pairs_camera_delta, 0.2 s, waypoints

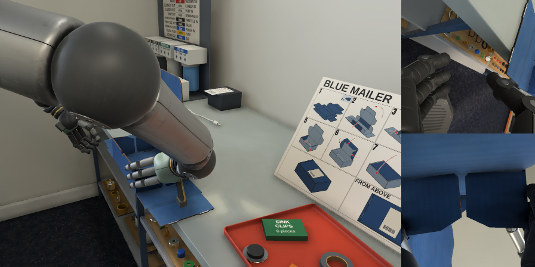R -106 93 852, -42 18 89, -87 19 -45, 126, tips 0 -89 137, 23 77 145, 0 80 143, -23 79 144. L -385 33 1177, 71 70 11, 56 -45 -69, 46, tips 0 33 144, 23 -31 146, 0 -31 146, -23 -32 146. Base. Camera 1265, 0 -92 -39

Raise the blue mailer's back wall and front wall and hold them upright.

R: position x=+1 y=+1 z=+0 rotation rx=+0.1 ry=+0.5 rz=+0.0 thumb thumb_x=+0 thumb_y=+5 thumb_z=+3 index index_x=+0 index_y=-7 index_z=+3 middle middle_x=+0 middle_y=-5 middle_z=+2 ring ring_x=+0 ring_y=-2 ring_z=+1 | L: position x=+29 y=+28 z=-7 rotation rx=-0.1 ry=+0.2 rz=-0.7 grip=+8 thumb thumb_x=+0 thumb_y=+4 thumb_z=+1 index index_x=+0 index_y=-4 index_z=+1 middle middle_x=+0 middle_y=-4 middle_z=+1 ring ring_x=+0 ring_y=-3 ring_z=+1 | base forward=+0 left=+0 turn_left=+0.1
